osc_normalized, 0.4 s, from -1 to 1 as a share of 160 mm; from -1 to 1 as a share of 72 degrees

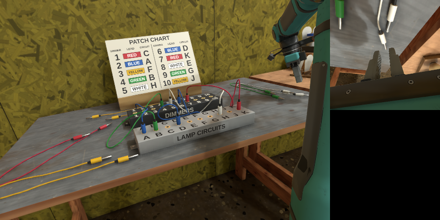R 379 -562 79, -31 -13 -94, 35 -94 1, 18. Camera 4 355 312, 81 -46 -36, -53 -84 -11

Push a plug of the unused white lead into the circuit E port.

[-0.008, -0.001, -0.072, -0.032, 0.120, 0.000, 0.50]
